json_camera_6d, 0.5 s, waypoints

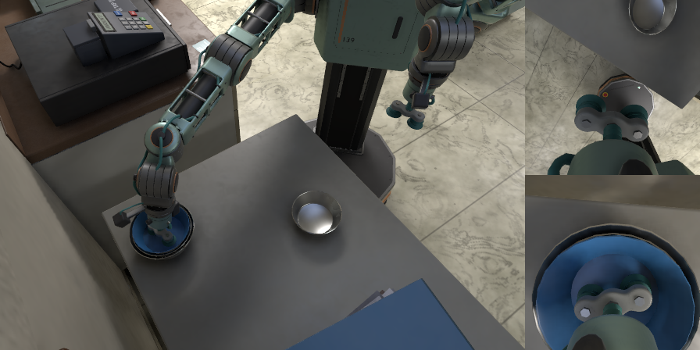R -240 147 914, -15 72 68, -80 -49 34, 0. L 292 -117 797, -6 57 82, -79 -53 31, 40. Camera 854, -1 -56 -83
{"right": {"position": [-0.240, 0.147, 0.914], "rotation": [-0.575, 0.498, -0.649, -0.805, -0.488, 0.338], "gripper": 0.000}, "left": {"position": [0.292, -0.117, 0.797], "rotation": [-0.612, 0.628, -0.481, -0.789, -0.529, 0.313], "gripper": 0.040}}

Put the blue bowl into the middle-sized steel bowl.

{"right": {"position": [-0.242, 0.149, 0.916], "rotation": [-0.575, 0.498, -0.649, -0.805, -0.488, 0.338], "gripper": 0.040}, "left": {"position": [0.291, -0.117, 0.797], "rotation": [-0.612, 0.628, -0.481, -0.789, -0.529, 0.313], "gripper": 0.040}}
